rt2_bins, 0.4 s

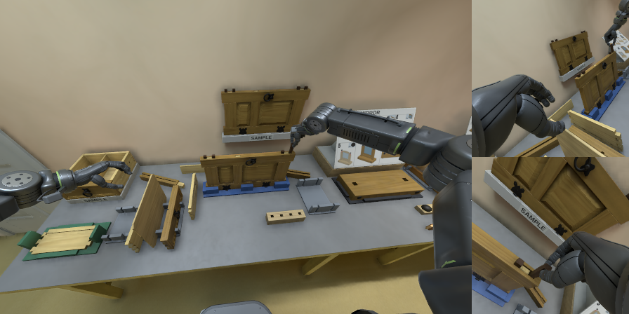R 642 -299 293, 0 0 -100, 100 -1 0, 1, tips 13 29 104, 13 48 105, 5 38 53, -8 36 47, -18 35 43. L 497 331 303, 15 -55 -82, -83 38 -40, 35, tips 13 -16 104, 17 -63 105, 3 -64 105, -10 -64 102, -23 -66 92. Base. Head -5 43. Camera 136 -7 712, 73 -7 -68, -9 -100 0

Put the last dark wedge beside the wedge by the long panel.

0 128 128 116 126 128 126 253 128 128 128 128 128 128 128 128 128 128 128 128 128 128 128 128 128 128 128 128 128 144 128 128 128 128 128 128 128 128 128 128 128 128 128 128 128 128 128 128 128 128
